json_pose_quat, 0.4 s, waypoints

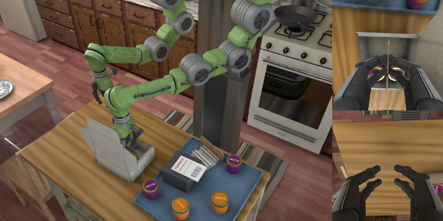R 426 -299 123, 0 0 -100, 0 100 0, 30, tips 18 -23 146, 18 23 146, -18 23 147, -18 -23 147. L 565 -44 105, 0 0 -100, 100 5 0, 0, tips 18 7 146, 18 -6 146, -18 -6 146, -18 7 146. Base. Camera 1086 593 1004, -58 -47 -67, -60 80 -4
{"right": {"position": [0.426, -0.299, 0.123], "rotation": [0.000, 0.001, -1.000, 0.001], "gripper": 0.030, "thumb": [0.018, -0.023, 0.146], "index": [0.018, 0.023, 0.146], "middle": [-0.018, 0.023, 0.147], "ring": [-0.018, -0.023, 0.147]}, "left": {"position": [0.565, -0.044, 0.105], "rotation": [0.001, -0.688, -0.725, 0.000], "gripper": 0.000, "thumb": [0.018, 0.007, 0.146], "index": [0.018, -0.006, 0.146], "middle": [-0.018, -0.006, 0.146], "ring": [-0.018, 0.007, 0.146]}, "base": [0.000, 0.000, 0.000]}

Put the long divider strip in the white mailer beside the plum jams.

{"right": {"rotation": [0.001, 0.001, -1.000, 0.001], "middle": [-0.018, 0.023, 0.146], "ring": [-0.018, -0.023, 0.146]}, "left": {"position": [0.564, -0.043, 0.061], "rotation": [-0.002, -0.687, -0.726, -0.002], "thumb": [0.018, -0.005, 0.140], "index": [0.018, 0.012, 0.136], "middle": [-0.018, 0.012, 0.137], "ring": [-0.018, -0.012, 0.136]}}
